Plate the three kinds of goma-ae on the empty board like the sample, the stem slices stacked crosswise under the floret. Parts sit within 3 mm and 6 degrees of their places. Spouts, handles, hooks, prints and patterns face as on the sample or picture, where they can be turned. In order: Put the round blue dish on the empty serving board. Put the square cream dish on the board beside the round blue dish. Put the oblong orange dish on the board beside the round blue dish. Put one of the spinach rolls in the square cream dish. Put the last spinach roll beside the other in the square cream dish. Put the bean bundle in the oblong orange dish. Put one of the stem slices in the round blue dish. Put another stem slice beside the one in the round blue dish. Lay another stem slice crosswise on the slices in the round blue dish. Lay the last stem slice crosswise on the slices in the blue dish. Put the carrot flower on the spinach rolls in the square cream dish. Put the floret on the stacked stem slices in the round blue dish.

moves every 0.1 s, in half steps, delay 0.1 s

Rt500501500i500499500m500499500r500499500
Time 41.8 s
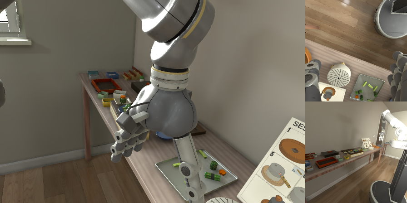C524 R509573338500600500429500570152t500408676i530590678m500590678r470590678e443470403

R501498510500496500500t500509500i500491500m500491500r500491500
R502494523500492500500t500512500i500488500m500488500r500488500
R507498546500484500500t500511499i500489499m500489499r500489499
R511510570500474500500t500508499i500490499m500490499r500490499
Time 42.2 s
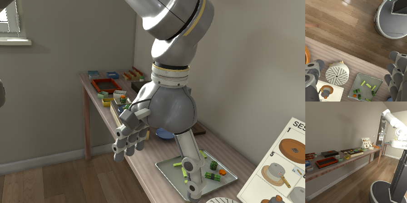C524 R509572341500600500425500567140t500417677i530580679m500580679r470580679e443469405

R511520585500466500500t500507500i500489500m500489500r500489500
R513522590500464500500t500507500i500495500m500495500r500495500
R513524587500462500500t500507500i500495500m500495500r500495500
R513524584500462500500t500507500i500496500m500496500r500496500
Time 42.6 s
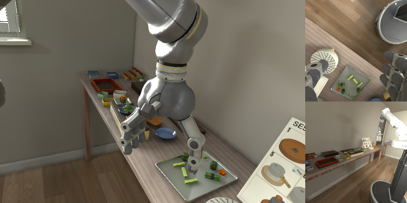C524 R512577359500600500411500545122t500425676i530570678m500570678r470570678e440467412

R513524584500462500500t500501501i500496500
R513522584500462500500t500499499i500498500m500498500r500498500
R512522582500462500500t500502499
R510522581500464500500t500506500i500496500m500496500r500496500
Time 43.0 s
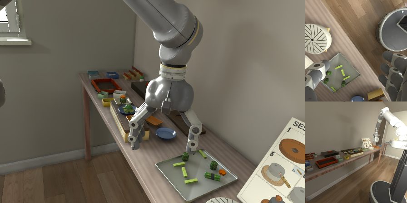C524 R515582378500600500402500517116t500428677i530567678m500567678r470567678e438467419

R512522580500462500500t500515501i500492501m500492501r500492501
R512522580500462500500t500503500i500499500m500499500r500499500e500504514
R513522578500462500500t500498499i500503500m500503500r500503500
R512522577503464500500
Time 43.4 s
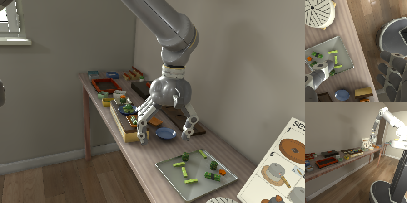C524 R517587395500600499401500488103t500436677i530562678m500562678r470562678e437468424

R510522578503464500500
R513522578500462500500t500499500
R512520580500462500500
R510522578500464500500
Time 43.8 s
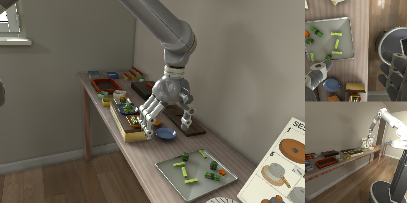C524 R520592413499600500408499461112t500431676i530566678m500566678r470566678e438471428

R512522577501462499500
R512522580501462499500
R510522578500464500500
R512522580500462500500
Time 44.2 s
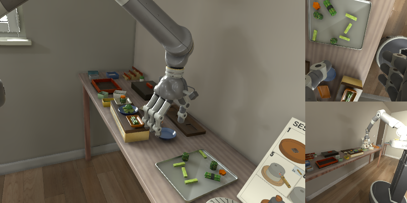C524 R523597430500600500423500436112t500431676i530566678m500566678r470566678e439475433

R513522581501462499500
R513522581501464499500
R512524582501462499500
R511524585501462499500
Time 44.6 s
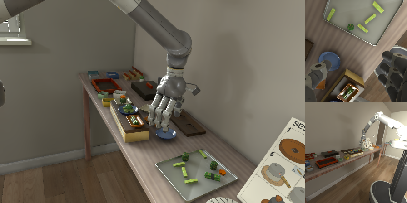C524 R525602448500600500445500417112t500431676i530566678m500566678r470566678e441481438

R513524587500462500500
R513524587500464500500
R514526583501466499500
R510528578501468499500
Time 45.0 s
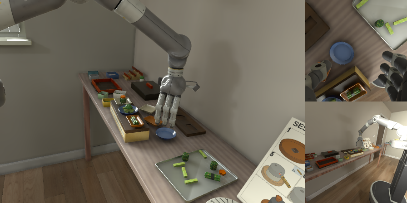C524 R528607467499600499471499404112t500431676i530566678m500566678r470566678e443491444

R508526561501474499500
R506522538501484499500
R502514517501494499500
R501506504
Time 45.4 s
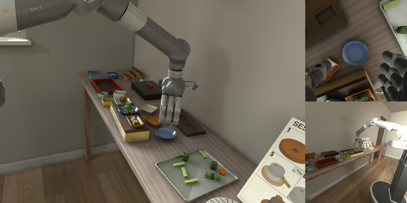C524 R530613478500600499487499401112t500431676i530566678m500566678r470566678e446501448

hold
R500500500500500500500
hold
Rt500499500
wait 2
R497516500
R496546498
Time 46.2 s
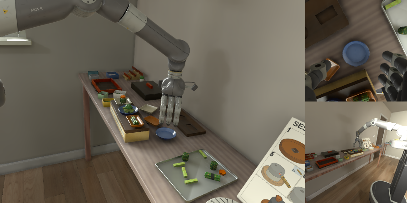C524 R530613479500600500487500401112t500431676i530566678m500566678r470566678e446502448

R496556498
R499542499
R500520500
hold
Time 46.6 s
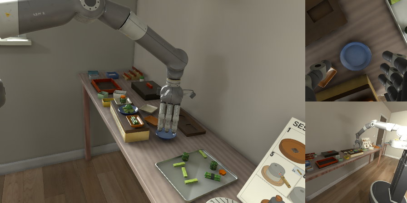C524 R529623478500600500487500401112t500431676i530566678m500566678r470566678e447507449

hold
Ri500501500m500501500r500501500
R500492500t500499500i500502500m500502500r500502500
R499488501
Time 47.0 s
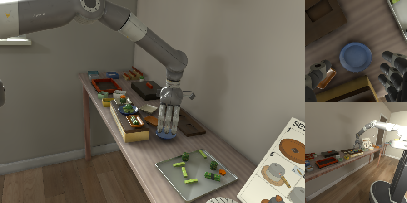C524 R529623478500600500487500401113t500431676i530567678m500567678r470567678e447507449

R497502500m500501500r500501500
R496520501
R497524500
R500516500
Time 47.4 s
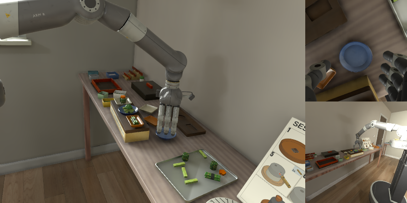C524 R529625479500600500487500401114t500430676i530568678m500568678r470568678e447508449

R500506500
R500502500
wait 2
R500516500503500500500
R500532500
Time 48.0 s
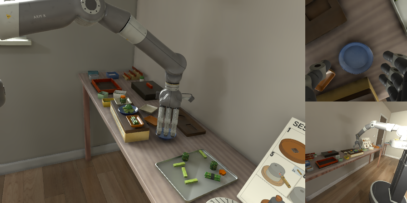C524 R529626479500600500487500401114t500430676i530568678m500568678r470568678e448509449

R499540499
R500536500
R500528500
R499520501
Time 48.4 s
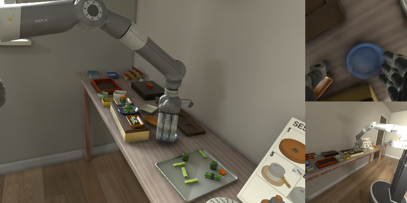C524 R529634478500600501487501401115t500430676i530568678m500569678r470568678e449514449

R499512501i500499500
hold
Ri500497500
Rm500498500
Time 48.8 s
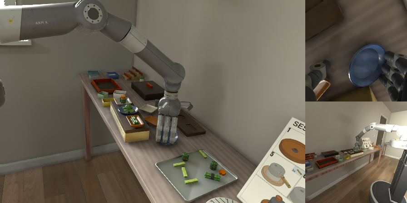C524 R529636478500600500487500401115t500430676i530570678m500569678r470569678e449516449

hold
R500498500i500497501
R500494500501498501500i500496501r500499500
R500492500
R499492501i500497501e503490492
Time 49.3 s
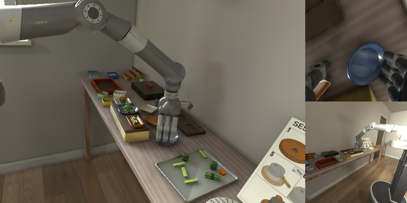C524 R529635478500600500488500401115t500430676i530569678m500568678r470568678e449515449

R500490500
R501488499
R500488500i500501500
R500486500
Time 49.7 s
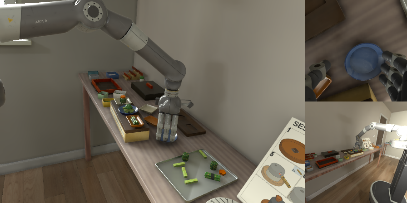C524 R529633478500600500488500401114t500430676i530566679m500567678r470568678e449513448

R500484500i500502499m500501500
R500482500
R500480500
R500480500i500501500
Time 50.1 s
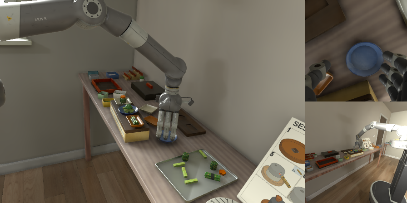C524 R529630478500600501488501401114t500430676i530567678m500567678r470568678e449511448

R500482500
R500484500
hold
hold
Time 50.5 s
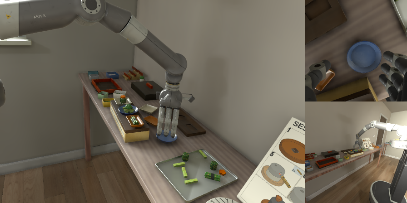C524 R529626478500600501488501401114t500430676i530568678m500568678r470568678e448508448

hold
hold
R499502496500490500500
R500504492500480500500
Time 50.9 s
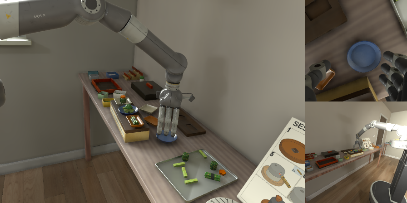C524 R529626478500600501489500401114t500430676i530568678m500568678r470568678e448508448

R502506487500472500500
R500506486500466500500
R500506486499462499500
R500506486499462499500
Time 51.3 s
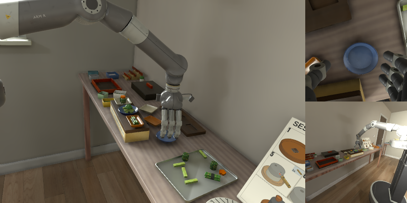C524 R529627476500600500512500401114t500430676i530568678m500568678r470568678e449508446

R500508486500464500500
R500510486500466500500
R500520492500480500500
R500530497500494500500
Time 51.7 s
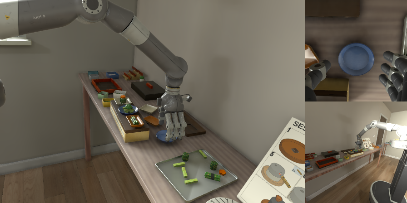C524 R529629473500600500538500407114t500430676i530568678m500568678r470568678e451507443

R500532500
R500526500
R499520499
R500512500
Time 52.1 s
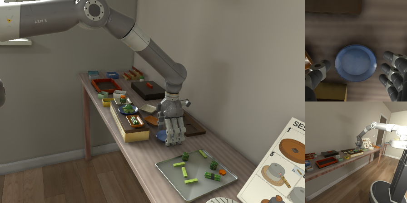C524 R529636472500600500538500408114t500430676i530568678m500568678r470568678e452511443

hold
R500502500
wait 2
Rt500504500i500495500m500496500r500496500
Rt500505500m500495500r500495500
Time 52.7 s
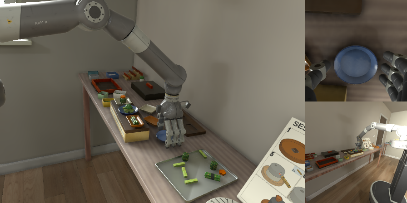C524 R529637473500600500538500408114t500430676i530568678m500568678r470568678e452513443

Ri500495500m500495500r500495500
Rt500503500i500495500m500495500r500495500
Rt500502500i500495500m500495500r500495500
Rt500502500i500495500m500495500r500495500
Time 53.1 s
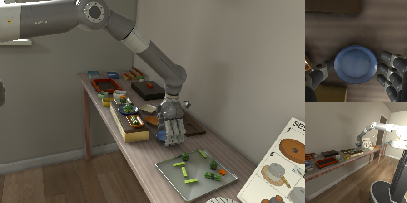C524 R529637473500600500538500408104t500434676i530562678m500562678r470562678e452513443

Rt500503500i500495500m500495500r500495500
Rt500504500i500495500m500495500r500495500
Rt500504500i500495500m500495500r500495500
Rt500504500i500495500m500495500r500495500
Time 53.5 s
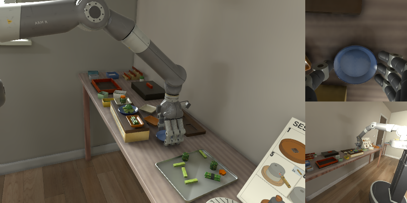C524 R529637472500600500538500408096t500437676i530556678m500556678r470556678e452513443

Rt500499500i500495500m500499500r500495500
Rt500499500i500495500r500495500
Ri500495500r500495500
Ri500495500r500495500
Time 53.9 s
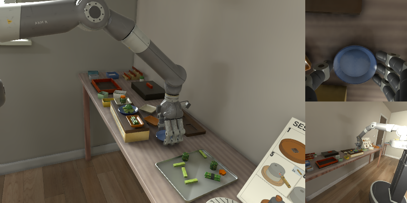C524 R529637472500600500538500408096t500437676i530551678m500556678r470551678e452513443

Ri500495500r500495500
Ri500495500r500495500
Ri500500501r500495500
Rt500501500i500501500r500495500
Rt500506500i500499500m500498500r500499500
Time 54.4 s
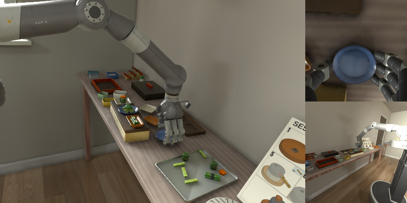C524 R529637472500600500538500408096t500436676i530547678m500556678r470545678e452513443

Rt500511500i500496499m500496500r500498500
Rt500514500i500494499m500495500r500496499
Rt500513500m500495500r500494499
Rt500513500i500493499m500493500r500493499
R500494500
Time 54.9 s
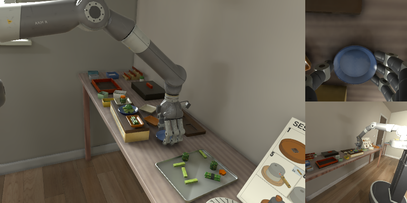C524 R529637472500600500538500408093t500439676i530547678m500555678r470546678e452513443

R500486500
R500476500m500494500
R500470500
R500466500
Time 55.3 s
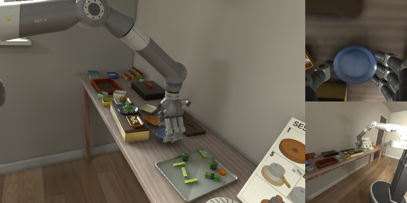C524 R529633472500600500538500408092t500439676i530547678m500554678r470546678e452511443

R500466500
R500478500
hold
hold
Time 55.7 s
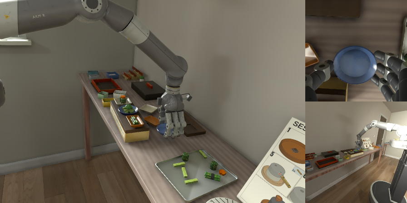C524 R529628472500600500538500408092t500439676i530547678m500554678r470546678e451506443

hold
R501486499
R502470496
R499448487
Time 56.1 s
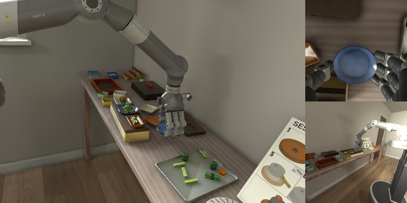C524 R529626472500600500538500408092t500439676i530547678m500554678r470546678e450506443

R489434480
R465428475
R440432474
R426438476e454406480
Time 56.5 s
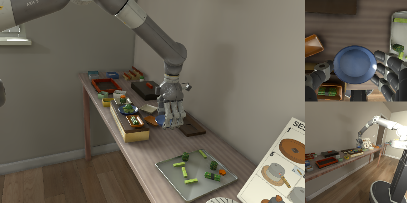C524 R524612468501600500538500408092t500439676i530547678m500554678r470546678e446493441

R421442478
R422446472
R422450469500500503500
R429458468
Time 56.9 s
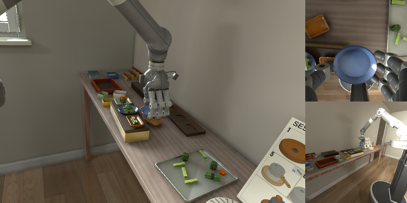C524 R507600462501600500538500408092t500439676i530547678m500554678r470546678e435472436

R444466470
R461478476
R475486485
R489494494
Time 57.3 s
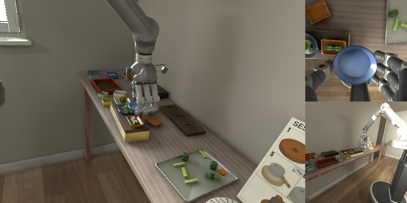C524 R496594456501600501538500408092t500439676i530547678m500554678r470546678e425461432

hold
R501500499
hold
hold
